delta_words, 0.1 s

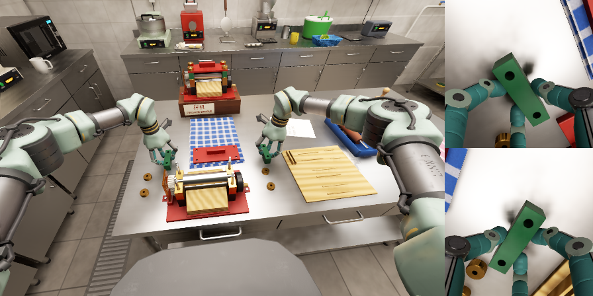R 189 540 523, -11 99 -1, 99 11 12, 29, tips 0 -24 148, 18 13 147, -18 13 147. L -231 541 486, 10 99 1, 99 -11 12, 30, tips 0 24 148, 19 -13 147, -19 -12 147. Base. Head -7 45. Camera 570, 0 71 71, 100 0 0

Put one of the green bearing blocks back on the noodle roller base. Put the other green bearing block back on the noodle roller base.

R down 1 tipaway 0 close 29t500519489i479486485m521486485 L down 1 close 29t500485491i484512489m516512488 B500500500
